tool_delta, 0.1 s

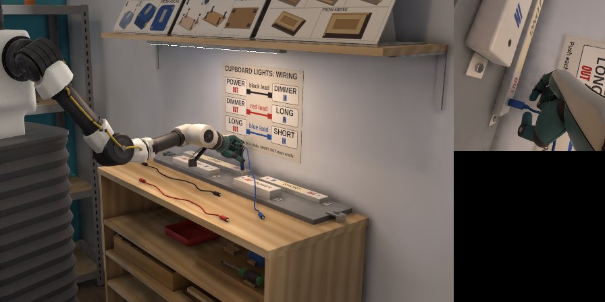R 65 500 1918, 85 53 6, -8 0 100, 11, tips 17 29 106, 18 65 108, 7 44 74, -10 40 66, -22 39 60. Base. Camera 568, 0 24 97, 100 0 0

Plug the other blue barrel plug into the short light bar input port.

R502501496500500500499t500500500i500500500m500500500r500500499l501500499 B500500500
